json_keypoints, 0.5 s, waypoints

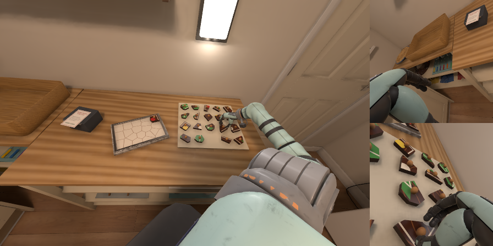R 300 -602 45, 0 0 -100, 100 6 0, 24, tips 13 21 104, 20 57 105, 5 57 105. L 375 416 302, 0 0 -100, -100 0 0, 81, tips 13 10 103, 18 -89 104, 3 -90 105. Base. Head -42 42. Camera 123 -57 578, 46 -50 -73, -67 -74 9
{"right": {"points": [299.8, -602.5, 164.9, 278.2, -603.5, 44.9, 322.0, -600.8, 45.0], "thumb": [12.8, 20.9, 104.3], "index": [19.7, 57.3, 105.3], "middle": [5.0, 57.5, 105.1]}, "left": {"points": [374.7, 416.4, 422.4, 324.3, 416.4, 302.5, 424.9, 416.3, 302.4], "thumb": [12.7, 10.4, 103.3], "index": [17.8, -89.1, 104.3], "middle": [3.5, -89.5, 105.2]}, "base": [0.0, 0.0, 0.000], "head": [-0.737, 0.727]}

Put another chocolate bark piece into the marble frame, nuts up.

{"right": {"points": [299.8, -603.0, 152.4, 278.3, -604.0, 32.3, 322.0, -601.3, 32.5], "thumb": [12.9, 20.3, 104.2], "middle": [5.0, 57.1, 105.1]}, "left": {"points": [374.5, 416.6, 422.4, 324.1, 416.7, 302.4, 424.7, 416.6, 302.4]}, "base": [0.1, 0.1, 0.000], "head": [-0.736, 0.727]}
